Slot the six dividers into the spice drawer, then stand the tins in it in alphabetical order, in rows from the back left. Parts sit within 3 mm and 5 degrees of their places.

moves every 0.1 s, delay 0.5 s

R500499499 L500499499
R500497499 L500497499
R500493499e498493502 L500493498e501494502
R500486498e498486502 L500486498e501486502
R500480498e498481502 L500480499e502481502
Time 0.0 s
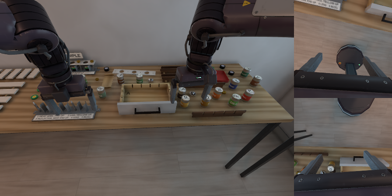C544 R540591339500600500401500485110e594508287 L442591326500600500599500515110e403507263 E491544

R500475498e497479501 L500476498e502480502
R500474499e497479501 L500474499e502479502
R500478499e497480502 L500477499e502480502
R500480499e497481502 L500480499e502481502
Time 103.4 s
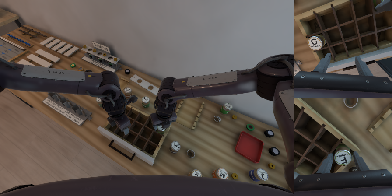C555 R521667320500600500597500526061e582561304 L473656315500600500561500421066e410552299 E500555

R553499501500510500500e534493475 L526500480500498500500e524505508
R552500501499510500500 L525500480500498500500e526503508
R551499500499509500500 L525499481500498500500
R552499500500509499500 L525499481500498500500
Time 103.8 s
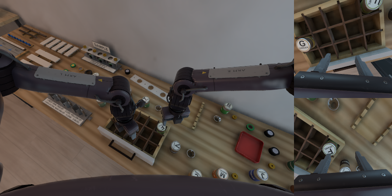C555 R535657321500600501599500517065e594553299 L482656308500600500563500422066e416554302 E500555

R552499501501510499500e522496473 L525499480500498500500
R551499501500510500500 L525500480500498500500
R551499501500509500500 L524500481500498500500
R551500501500509499500 L524500481
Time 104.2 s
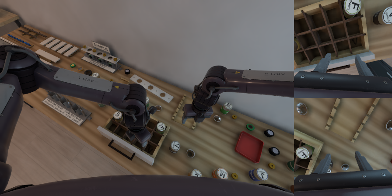C555 R558656321500600500600500502065e611550287 L494656300500600500565500424066e426555306 E500555

R551499502500510499500 L524499481500498499500e529500500
R551499501500510500500 L522499482e530492500
R551499501500509500500 L520499485501499500500e527494499
R546498501500508500500 L517499487501499500500
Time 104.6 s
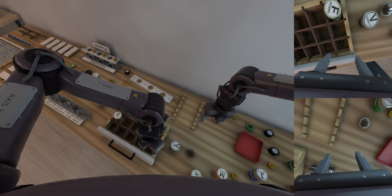C555 R582656322499600500599501487065e621550274 L505656292499600500567500426066e438559308 E500555

R539498500500508499500 L513500488500499500500
R530499500500506499500 L510500491
R521499500500504500500 L507499493500499499500
R510499500 L503499495
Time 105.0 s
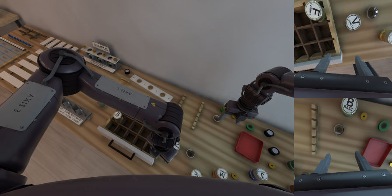C555 R605656323500600500596500472065e627550263 L516656284500600500569500428066e451559308 E500555

R502499499
hold
hold
hold
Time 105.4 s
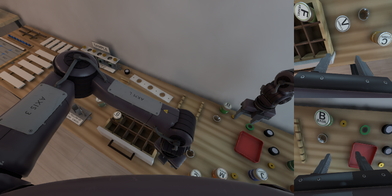C555 R621656324500600500593500463065e628550259 L522656280500600500570500429066e459560307 E500555

hold
R498498498
hold
R498499499
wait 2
B500500499
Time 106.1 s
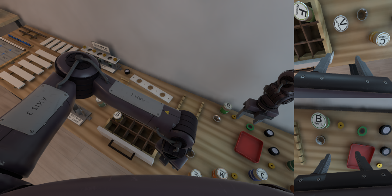C555 R623656324500600500592500462065e628550259 L523656279500600500571500429066e460560307 E500555

B501500492
B502500479
B503499465
B504499453
B505499442
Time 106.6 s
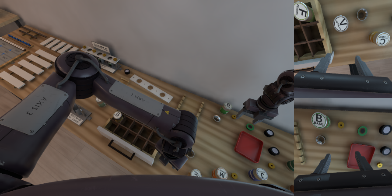C555 R623656324500600500592500462065e628550259 L523656279500600500571500429066e460560307 E500555

B505498434
B506498431
B506499431
B506499432
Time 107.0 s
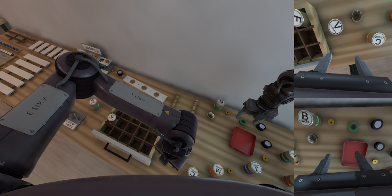C555 R623656324500600500592500462065e628550261 L523656279500600500571500429066e459560305 E500555

L498499499500500500500 B505498438
B504499446
B504499457
L499500499 B503499470
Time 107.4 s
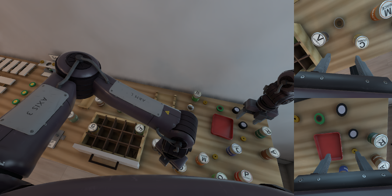C555 R623656324499600500592500462065e627550262 L523656279500600500571500429066e457560305 E500555

L498500500 B501500484
hold
hold
hold
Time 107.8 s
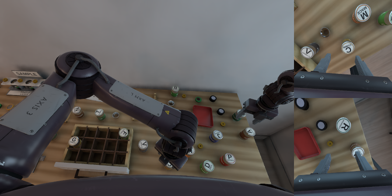C555 R623656324499600500592500462065e627550261 L522656279500600500571500429066e458560306 E500555

hold
hold
hold
hold
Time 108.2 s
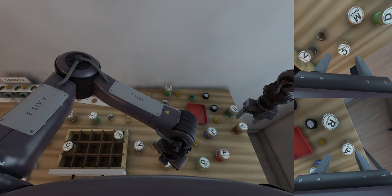C555 R623656324499600500592500462065e628550259 L522656279500600500571500429066e460560307 E500555

hold
R499498510500503500500 L499502499
R500499522500507500500 L500506499
R501500533500511500500 L500508499
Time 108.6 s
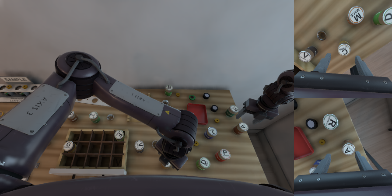C555 R623656324500600500592500462065e628550259 L523656279500600500571500429066e460560306 E500555

R502500540500514500500 L500509499
R501505538500513500500 L500509499500501500500
R500510531500510499500 L500508498
R500513518501506499500 L500506498
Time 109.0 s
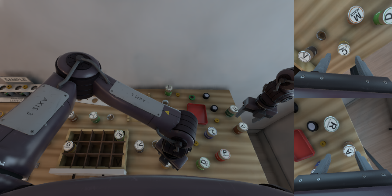C555 R623656328499600500591501459065e627550261 L523657279500600500571500429066e460561307 E500555

R499513508501503500500 L499505498
R500508501
hold
hold
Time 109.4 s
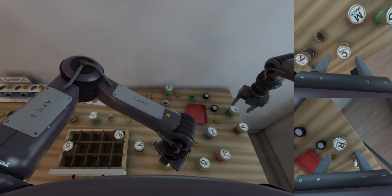C555 R624658344499600499582500442065e619553276 L523661279500600500570500429066e461563305 E500555

hold
hold
hold
R499506498 L500507499
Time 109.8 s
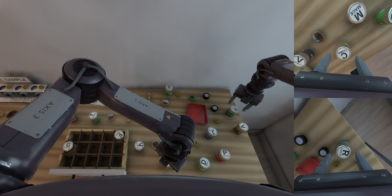C555 R625663348499600500579500439065e614557283 L523663279500600500570500429066e462564305 E500555

R499514497 L501515500
R499518497 L501519500
R499517499 L500519499
R498512499 L499513498e498515496
R498506498 L498507499e495514497
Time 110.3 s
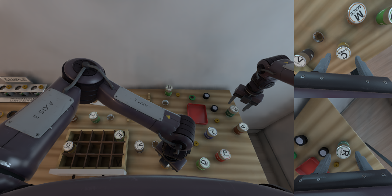C555 R625664348499600500579501439065e614557283 L523663279500600500570500429066e462564305 E500555

R499501498
L499500499
hold
R499499498500500499471 L500499499500500500471
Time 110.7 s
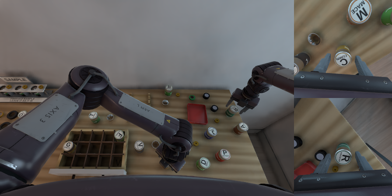C555 R624672348499600500579500439065e611562284 L524672279500600500570500429066e463569304 E500555

hold
hold
hold
hold
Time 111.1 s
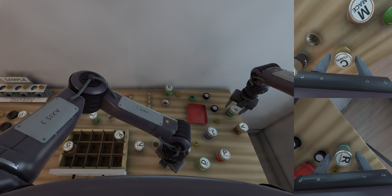C555 R625673348499600500579500439065e611563285 L524673279500600500570500429066e462573303 E500555

hold
hold
hold
hold
